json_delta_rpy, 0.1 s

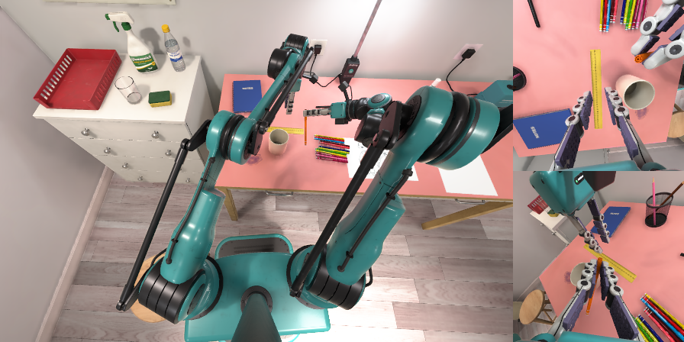R 600 -251 199, 48 65 -59, 39 -76 -52, 8. L 672 -184 160, -6 -3 -100, -100 -2 6, 26. Camera 38 -7 855, 44 -3 -90, -7 -100 0

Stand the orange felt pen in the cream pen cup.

{"right": {"position": {"x": -3.4, "y": 16.7, "z": 8.8}, "rotation": {"roll": -0.5, "pitch": -5.1, "yaw": 5.1}, "grip": 0.00}, "left": {"position": {"x": 2.1, "y": 0.7, "z": 0.0}, "rotation": {"roll": 0.0, "pitch": -0.3, "yaw": -0.8}}}
